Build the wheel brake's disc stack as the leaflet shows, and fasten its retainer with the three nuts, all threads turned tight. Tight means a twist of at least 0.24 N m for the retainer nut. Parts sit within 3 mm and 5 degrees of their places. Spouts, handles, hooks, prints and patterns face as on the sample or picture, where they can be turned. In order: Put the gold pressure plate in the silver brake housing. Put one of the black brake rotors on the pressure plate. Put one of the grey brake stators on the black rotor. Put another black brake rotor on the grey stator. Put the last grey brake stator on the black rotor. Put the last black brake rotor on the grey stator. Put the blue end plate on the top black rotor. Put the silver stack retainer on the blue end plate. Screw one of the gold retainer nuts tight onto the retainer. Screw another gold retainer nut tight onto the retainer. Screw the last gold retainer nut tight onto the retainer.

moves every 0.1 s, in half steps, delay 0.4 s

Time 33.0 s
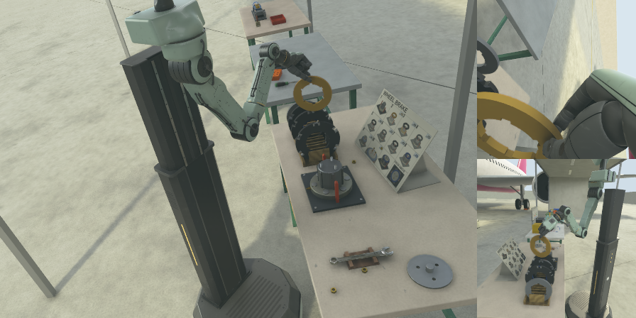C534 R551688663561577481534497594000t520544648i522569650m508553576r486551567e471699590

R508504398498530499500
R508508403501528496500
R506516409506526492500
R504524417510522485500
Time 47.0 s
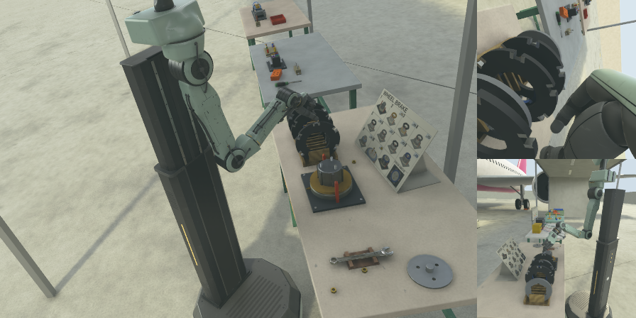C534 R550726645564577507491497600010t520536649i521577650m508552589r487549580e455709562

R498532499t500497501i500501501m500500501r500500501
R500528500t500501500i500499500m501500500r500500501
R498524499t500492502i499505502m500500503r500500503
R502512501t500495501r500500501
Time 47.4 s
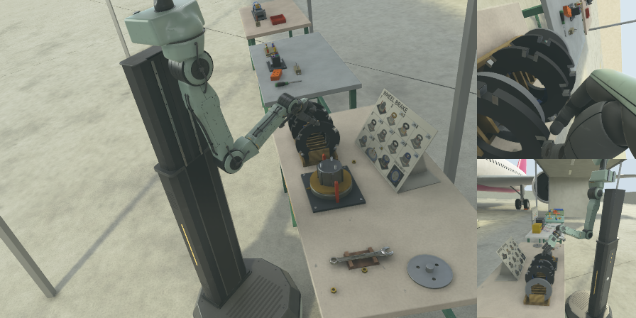C534 R550734645564577507491497600003t520541648i521573649m508552589r487548579e453709560

R502506501t500496501
hold
hold
Ri500499500
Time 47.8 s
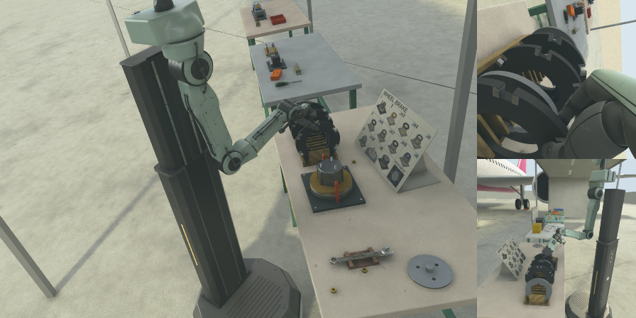C534 R550740645564577507491497600004t519539648i521574650m508552589r487548580e453709560

Rt500505500i501495500
Rt500506500i501493500
Rt500506500i501493500
Rt500506500i501493500
Rt500505498i501493498
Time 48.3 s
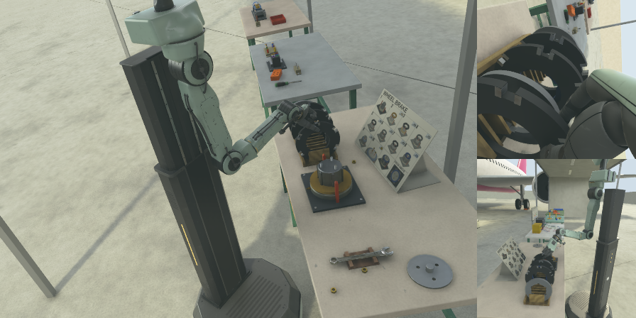C534 R550740645564577508491497600008t519537649i521576651m508552590r487548580e453709560

Rt502519493i503480492m500500497r500501497
Rt504531486i506469484m500499496r500500496
Rt505536483i507466482
R498496499t504536483i507465482m500500496r500500497
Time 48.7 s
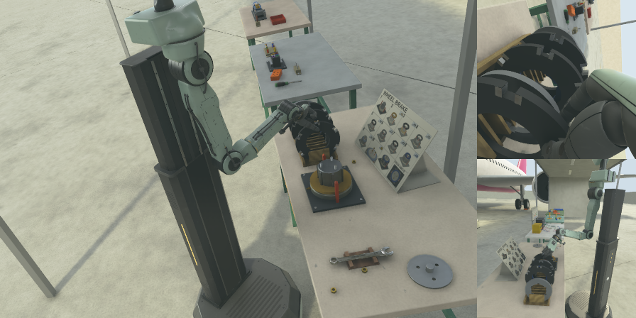C534 R550740645564577508491497600000t519542650i522570652m508552590r487548580e453709560

R498492499t504535484m500500496r500500497
R500486500m500500496r500500497
R500476500m500500496r500501497
R500462500m500500496r500501497
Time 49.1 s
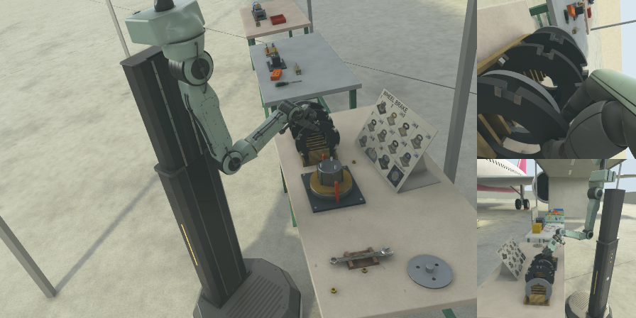C534 R550740645564577508491497600000t520544648i522568650m508552586r487548576e453709559

R498442499
R499428494500502500500m500500497r500501497
R499422487500506500500
R502424477500512500500m500501498r500501497
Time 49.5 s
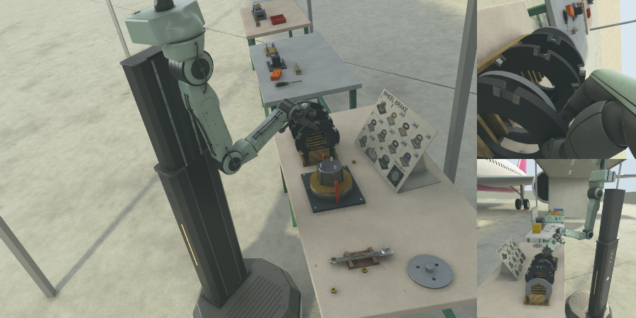C534 R550737645564577508491497600000t520543648i522568650m508552581r486549572e453709560

R505428462498520499500
R504434449498528499500
R505440440500534500500m500501499r500501499
R506446436500538500500
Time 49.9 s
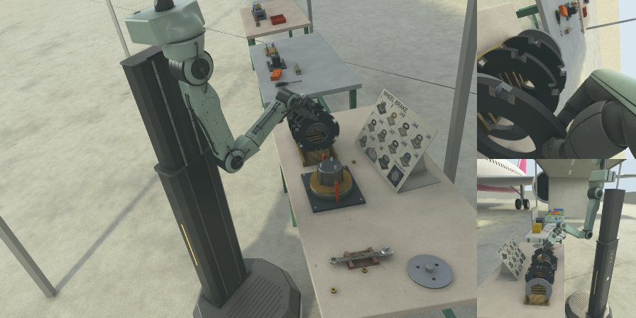C534 R550721643564577506494497600000t520543648i522568650m508552578r486550569e456709562

R506452436500538500500
R507460439502536497500
R509472443506534495500
R508486447511532491500
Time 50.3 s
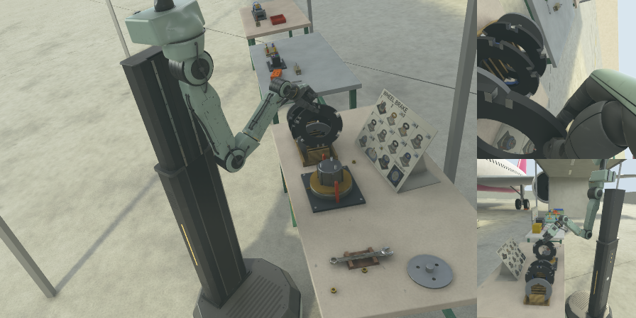C534 R551708631564577492516496599000t519544648i522568650m508554577r486551567e456709562

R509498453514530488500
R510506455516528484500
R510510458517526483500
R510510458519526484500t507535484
